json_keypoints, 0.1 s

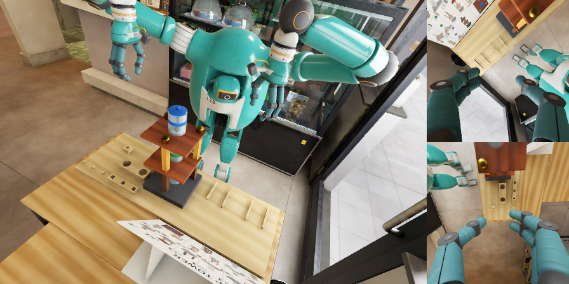R 388 -269 457, 3 1 -100, 98 -19 2, 39, tips 0 -29 146, 12 28 147, -12 28 147. L 394 148 457, 3 -3 -100, -83 -55 -1, 61, tips 0 40 145, 12 -39 147, -12 -39 146. Base. Camera 923 95 751, -74 -9 -67, -25 96 15
{"right": {"points": [385.2, -269.9, 577.0, 359.1, -263.1, 456.3, 417.4, -274.4, 457.7], "thumb": [0.0, -28.8, 145.8], "index": [11.5, 27.8, 146.7], "middle": [-11.5, 27.5, 147.0]}, "left": {"points": [389.3, 151.2, 576.6, 359.6, 125.6, 456.1, 427.4, 170.7, 457.3], "thumb": [0.0, 40.0, 145.4], "index": [11.5, -38.5, 146.6], "middle": [-11.5, -38.5, 146.4]}, "base": [0.0, 0.0, 0.000]}

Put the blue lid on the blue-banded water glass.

{"right": {"points": [385.2, -270.3, 576.7, 359.0, -263.5, 456.1, 417.3, -274.9, 457.4], "thumb": [0.0, -28.9, 145.8], "index": [11.5, 27.7, 146.6], "middle": [-11.5, 27.7, 147.0]}, "left": {"points": [388.8, 159.1, 570.1, 358.8, 134.1, 449.6, 426.5, 179.0, 450.8], "thumb": [0.0, 40.1, 145.4], "index": [11.5, -39.1, 146.6], "middle": [-11.5, -38.3, 146.4]}, "base": [-0.2, -0.1, 0.000]}
